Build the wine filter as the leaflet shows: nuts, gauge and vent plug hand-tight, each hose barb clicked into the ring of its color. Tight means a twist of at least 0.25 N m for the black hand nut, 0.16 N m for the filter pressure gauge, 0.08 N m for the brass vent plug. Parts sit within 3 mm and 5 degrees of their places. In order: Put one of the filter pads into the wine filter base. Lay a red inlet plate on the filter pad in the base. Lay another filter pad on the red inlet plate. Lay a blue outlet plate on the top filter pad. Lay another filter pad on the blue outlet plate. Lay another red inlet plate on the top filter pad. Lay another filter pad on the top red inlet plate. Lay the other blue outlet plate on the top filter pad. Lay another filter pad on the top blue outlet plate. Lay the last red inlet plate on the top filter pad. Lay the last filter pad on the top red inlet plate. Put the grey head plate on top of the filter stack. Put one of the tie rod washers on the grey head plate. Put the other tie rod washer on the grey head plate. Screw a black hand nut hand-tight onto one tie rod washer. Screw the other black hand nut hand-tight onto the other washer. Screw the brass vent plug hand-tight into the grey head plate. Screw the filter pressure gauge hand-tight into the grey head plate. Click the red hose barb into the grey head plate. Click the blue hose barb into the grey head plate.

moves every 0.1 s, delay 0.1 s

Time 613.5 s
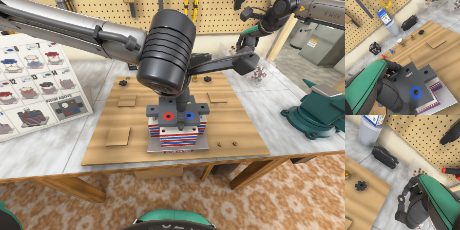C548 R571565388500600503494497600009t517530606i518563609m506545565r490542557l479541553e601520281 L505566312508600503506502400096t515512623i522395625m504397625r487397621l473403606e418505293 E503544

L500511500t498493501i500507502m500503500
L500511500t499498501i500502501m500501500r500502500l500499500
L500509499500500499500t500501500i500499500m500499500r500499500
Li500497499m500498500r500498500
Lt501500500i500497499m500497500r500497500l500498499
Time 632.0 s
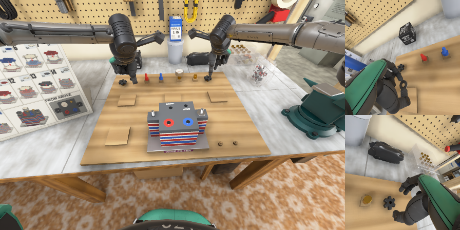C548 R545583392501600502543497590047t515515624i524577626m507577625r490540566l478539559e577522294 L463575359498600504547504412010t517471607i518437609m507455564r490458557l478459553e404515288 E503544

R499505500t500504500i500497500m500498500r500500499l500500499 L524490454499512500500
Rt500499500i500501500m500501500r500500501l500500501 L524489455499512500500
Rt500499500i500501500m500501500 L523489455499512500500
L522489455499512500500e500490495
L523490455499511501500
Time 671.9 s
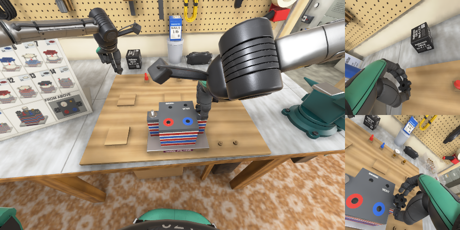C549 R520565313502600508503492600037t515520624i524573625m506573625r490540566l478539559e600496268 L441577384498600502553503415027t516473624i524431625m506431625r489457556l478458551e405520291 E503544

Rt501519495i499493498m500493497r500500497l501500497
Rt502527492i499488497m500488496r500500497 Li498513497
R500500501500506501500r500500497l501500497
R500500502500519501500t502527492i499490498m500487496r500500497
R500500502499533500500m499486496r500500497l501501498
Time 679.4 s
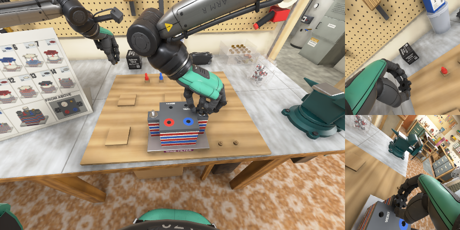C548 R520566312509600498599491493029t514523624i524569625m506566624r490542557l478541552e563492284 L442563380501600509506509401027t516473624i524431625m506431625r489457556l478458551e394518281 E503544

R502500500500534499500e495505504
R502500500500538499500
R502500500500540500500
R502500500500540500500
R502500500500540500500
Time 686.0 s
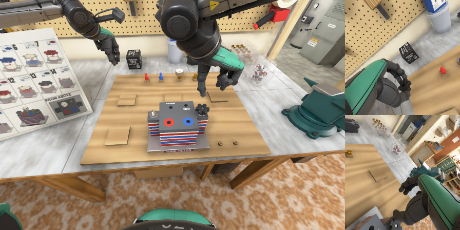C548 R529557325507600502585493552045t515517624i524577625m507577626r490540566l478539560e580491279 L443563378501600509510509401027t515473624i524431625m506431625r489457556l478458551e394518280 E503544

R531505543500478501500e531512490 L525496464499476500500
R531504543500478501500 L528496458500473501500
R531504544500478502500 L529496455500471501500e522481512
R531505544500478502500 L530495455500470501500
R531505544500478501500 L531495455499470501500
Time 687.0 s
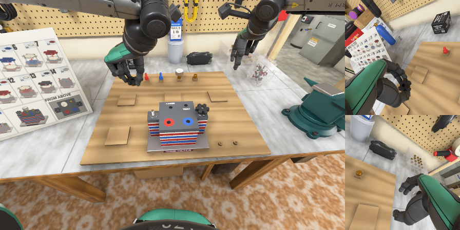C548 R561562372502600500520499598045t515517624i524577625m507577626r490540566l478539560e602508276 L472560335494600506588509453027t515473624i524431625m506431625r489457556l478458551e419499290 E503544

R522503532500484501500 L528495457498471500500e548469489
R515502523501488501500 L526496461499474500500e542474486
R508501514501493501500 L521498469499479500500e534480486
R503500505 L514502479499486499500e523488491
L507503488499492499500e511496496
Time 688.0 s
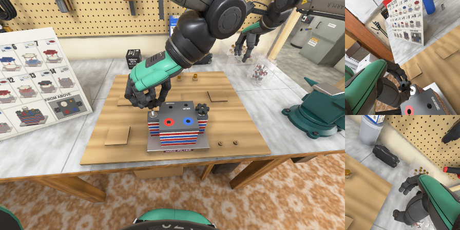C549 R572563387500600500494500600045t515517624i524577625m507577626r490540566l478539560e599516282 L487559310492600501599508507027t515473624i524431625m506431625r489457556l478458551e444483283 E503544

L500501499498500499500
L500503499496500498500
L500504500496500498500
L500504500497500498500
L500502499498500498500
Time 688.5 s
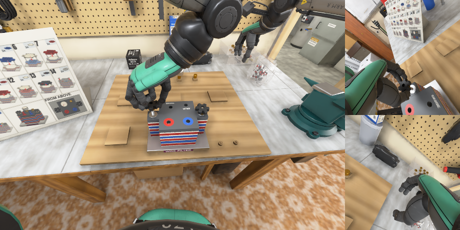C549 R572563387500600500494500600045t515517624i524577625m507577626r490540566l478539560e598516282 L487560310494600496600506506027t515473624i524431625m506431625r489457556l478458551e443484284 E503544

L500500499
hold
hold
L500500500500500499500
L500501500499500497500
L500504500
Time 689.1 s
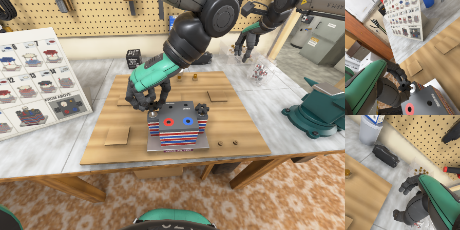C549 R572563387500600500494500600045t515517624i524577625m507577626r490540566l478539560e598516282 L488561310496600495600504506027t515473624i524431625m506431625r489457556l478458551e442484284 E503544

L500506500
L500504500
hold
hold
hold
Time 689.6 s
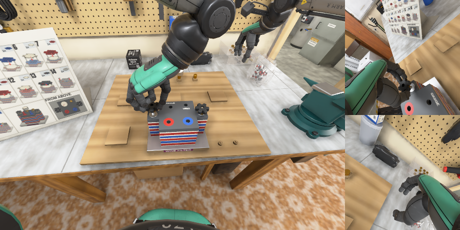C548 R572563388500600500494500600045t515517624i524577625m507577626r490540566l478539560e598516282 L488562310498600494600502506027t515473624i524431625m506431624r489457556l478458551e441485285 E503544

L500501500
L500499500
L500497500
L500495500
hold
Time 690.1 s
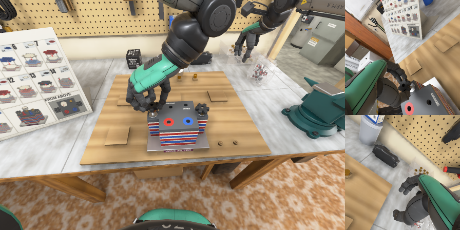C549 R572563387500600500494500600045t515517624i524577625m507577626r490540566l478539560e598516282 L488561310498600494600502506027t515473624i524431625m506431624r489457556l478458551e441485284 E503544

hold
hold
hold
L499501501499500501500
L499502501497500501500
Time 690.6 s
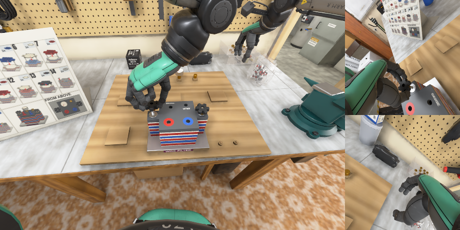C549 R572563387500600500494500600045t515517624i524577625m507577626r490540566l478539560e598516282 L488560310498600494600502506027t515473624i524431625m506431624r489457556l478458551e441484284 E503544

L499505500
L500506500
L500504500
hold
hold
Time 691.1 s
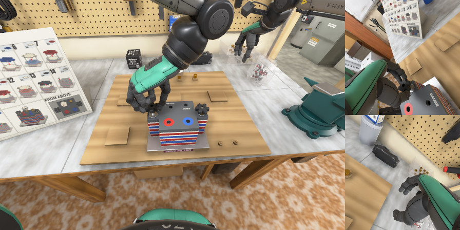C549 R572563387500600500494500600045t515517624i524577625m507577626r490540566l478539560e598516282 L487562310497600491600503506027t516473624i524431625m506431624r489457556l478458551e442486286 E503544

hold
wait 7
L500502499
L500505499
L500506500
L500506500500503500500
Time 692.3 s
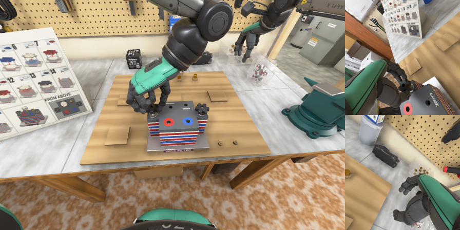C549 R572563387500600500494500600045t515517624i524577625m507577626r490540566l478539560e598516282 L487563310497600491600503506027t516473624i524431625m506431624r489457556l478458551e442486286 E503544

L500503499500515500500
L500501499500529500500e495494495
L500502500499544500500
L501502499499554500500
L501502499500559500500e468496489
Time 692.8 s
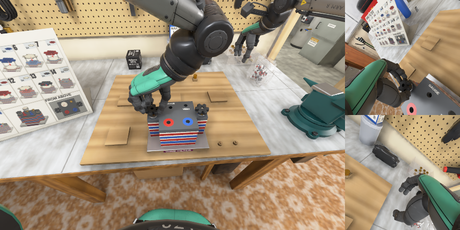C548 R572564388500600500494500600045t515517624i524577625m507577626r490540566l478539560e598516282 L487565310494600493594503467027t516473624i524431625m506431625r489457556l478458551e439485285 E503544

L500502499500560500500
L500502498500560500500e450506486
L500502498500560500500
L501502498500560500500e437525482
L500503498500559500500
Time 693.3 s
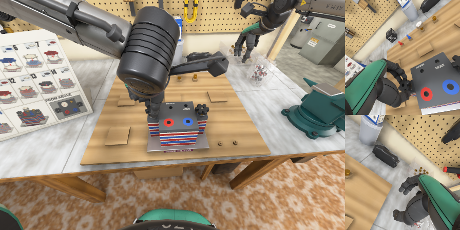C548 R572564388500600500494500600045t515517624i524577625m507577626r490540566l478539560e598516282 L487565310491600502515503401027t516472624i524431625m506431625r489457556l478458551e415487278 E503544

L500503497500555500500
L500503497500551500500e457538480
L501503497500548500500
L500502498500545500500
L500502498499544499500
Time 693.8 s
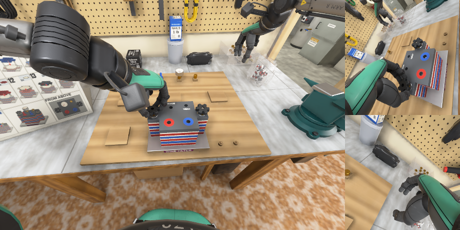C548 R572564388500600500494500600045t515517624i524577625m507577626r490540566l478539560e599516282 L488565310496600509426503433027t514472624i524431625m506431625r489457556l478458551e389505268 E503544

L500503498499544499500e492534508
L500503498499545500500e500539519
L500503499499547500500e507533524
L500503499499553500500
L500503499499558500500
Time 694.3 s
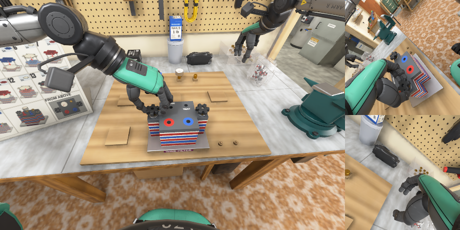C549 R572563387500600500494500600045t515517624i524577625m507577626r490540566l478539560e599516282 L487564310503600509400502508027t514472624i524431625m506431625r489457556l478458551e387521273 E503544

L500503499499560500500e535508538
L500502499499560500500
L500502499499560500500e546501535
L500502500499560501500e548496530
L500502500499560501500e549493525
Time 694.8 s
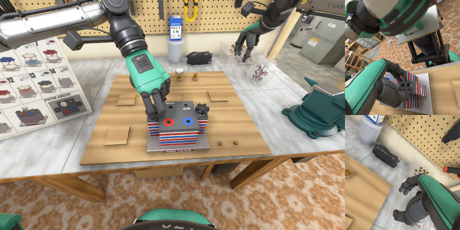C549 R572563387500600500494500600045t515517624i524577625m507577626r490540566l478539560e598516282 L487564310510600501459503591027t515472624i524431625m506431624r489457556l478458551e405525292 E503544

L501502500499560501500e546487518
L501501500499560501500e544471509
L501501500500558501500t501482494i498509498m500509497e539454499
L500501499500549501500t500495499i499503500m500503500e532455493
L500501499499537501500t500501500i500499500m500499500e522468492
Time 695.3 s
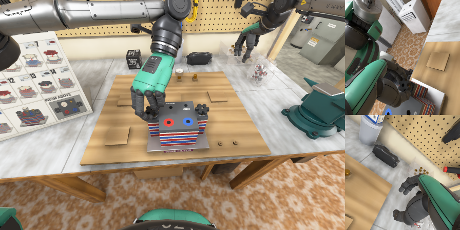C548 R572564388500600500494500600045t515517624i524577625m507577626r490540566l478539560e598516282 L487565310505600492562503578027t516472624i524431625m506431625r489457556l478458551e428513299 E503544

L500501500499521501500t499501500
Lt499501500i500498500m500498500
Lt498502500i500498500m500498500
Lt498508500i500494500m500493500r500501502l500500501
Lt498509500m500493500r500502504
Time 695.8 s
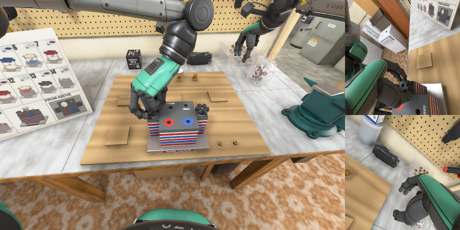C548 R572563388500600500494500600045t515517624i524577625m507577626r490540566l478539560e598516282 L487565310501600490585504552033t516476624i524428625m506429625r489457556l478458551e434504297 E503544

Lt499509500i500497500m500496500r500501503l501502505
L500499499500497500500t500503500r500501506l501501503
L499499500500484500500t500499500l501502505
L499500500501470499500r500501505l500501504e489500498
L499501500501456499500r500500502l500501504
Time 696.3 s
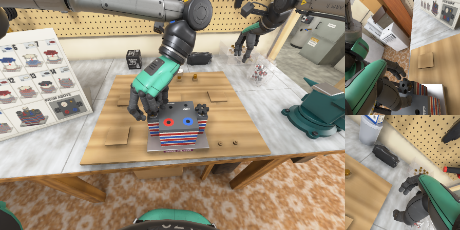C548 R572563388500600500494500600045t515517624i524577625m507577626r490540566l478539560e598516282 L487565310502600491580504560047t515485624i524423625m506422625r490459563l478460556e433505297 E503544

L499500499500447500500r500500502e473500493
L498500498500443500500
L499499498500442499500l501500500e455508486
L500499498500442499500m501501500e448521484
L500500498500442499500e448524480
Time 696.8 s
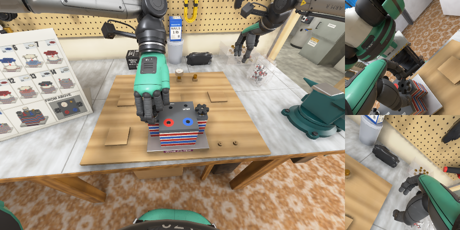C548 R572564388500600500494500600045t515517624i524577625m507577626r490540566l478539560e598516282 L487566310508600497497503600045t515483624i524423625m506423625r490460566l478461560e417506293 E503544

L499500499500442499500
L500499499501442499500
L501499498501442499500e463495461
L501499498501444499500
L502498498501449499500
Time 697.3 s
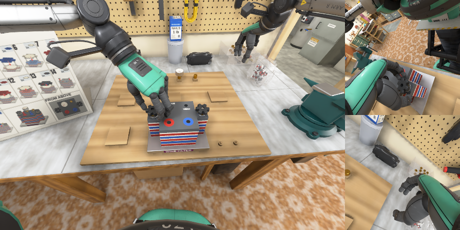C548 R572564388500600500494500600045t515517624i524577625m507577626r490540566l478539560e599516282 L487566310505600506411502545045t515483624i524423625m507423625r490460566l479461559e394511278 E503544

L502498499501454499500e489482472
L502499499501458499500
L501499499501462499500
L501499499501464500500e507478491
L501499499501463501500e508488502
